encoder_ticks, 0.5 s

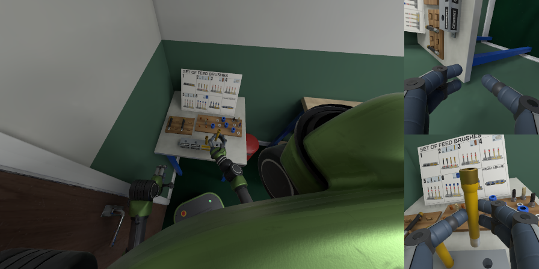R joints 7 -40 115 116 -26 -19, 424 -260 141, 91 -40 -14, -41 -91 -10, 9, tips 0 -12 144, 12 14 146, -12 14 146. L joints -25 -31 137 0 -98 -1, 349 93 114, 67 -33 -66, -60 29 -75, 26, tips 0 22 145, 12 -21 147, -12 -21 147. Torso joints 705. Base. Head -22 60. Camera 91 -25 845, 46 -19 -86, -38 -92 0
2131,1598,3360,3363,1751,1828,9,0,-12,144,12,14,146,-12,14,146,1763,1694,3608,2050,938,2039,26,0,22,145,12,-21,147,-12,-21,147,705,0,0,2048,1792,2729

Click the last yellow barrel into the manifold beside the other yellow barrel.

2125,1594,3288,3490,1732,1603,0,0,17,127,12,-12,133,-12,-13,132,1763,1694,3608,2050,938,2039,26,0,22,145,12,-21,147,-12,-21,147,705,0,0,2048,1794,2727
